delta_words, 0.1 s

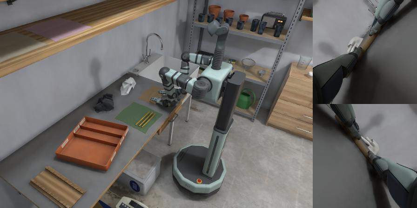R 129 1222 1626, -37 92 14, -86 -39 33, 25, tips 46 88 62, 22 121 81, 4 129 86, -15 122 82. L 58 1221 1509, -26 93 26, 67 36 -65, 25, tips 46 -87 62, 22 -121 81, 3 -128 86, -15 -122 82. Base. Camera 2039, 2 62 78, 100 -3 0

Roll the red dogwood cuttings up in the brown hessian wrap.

R left 6 down 2 away 4 tipaway 0 close 1t500500500i500498502m500499501r500499501 L left 6 down 2 away 4 tipaway 0t500500500i500501501r500500500 B500500500
